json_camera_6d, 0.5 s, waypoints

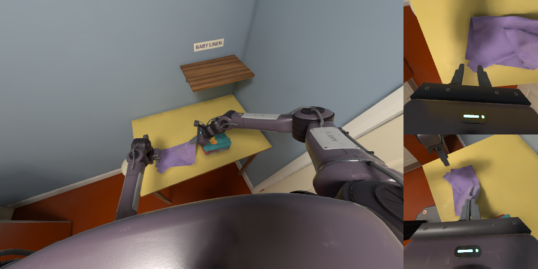R -58 43 787, -67 40 63, 1 -84 55, 2. L -279 161 798, -1 54 84, 99 -13 9, 31. Base. Camera 841, 0 -55 -83
{"right": {"position": [-0.058, 0.043, 0.787], "rotation": [-0.745, -0.376, -0.552, 0.014, -0.835, 0.549], "gripper": 0.002}, "left": {"position": [-0.279, 0.161, 0.798], "rotation": [-0.157, -0.834, 0.530, 0.988, -0.129, 0.088], "gripper": 0.031}, "base": [0.000, 0.000, 0.000]}

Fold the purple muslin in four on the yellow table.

{"right": {"position": [-0.057, 0.043, 0.787], "rotation": [-0.745, -0.375, -0.552, 0.014, -0.835, 0.550], "gripper": 0.001}, "left": {"position": [-0.289, 0.160, 0.819], "rotation": [-0.797, -0.509, 0.326, 0.604, -0.666, 0.438], "gripper": 0.031}, "base": [0.000, 0.000, 0.000]}
